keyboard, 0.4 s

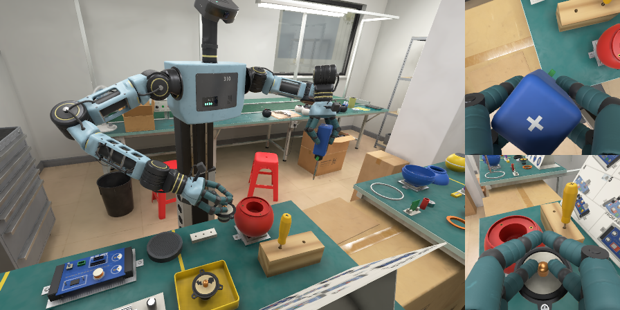R -2 422 551, 92 40 3, 3 0 -100, 0, tips 19 -6 131, 19 7 131, -19 14 132, -19 -12 132. L 327 283 739, 6 96 -27, -99 3 -10, 30, tips 19 21 129, 19 -25 131, -19 -16 129, -19 12 127. Base. Camera 614, 2 43 90, 100 -4 0

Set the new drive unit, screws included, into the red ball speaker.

R> d44 r14 w22 e3 thumb 0 0 -1 index 0 1 0 L> d1 x15
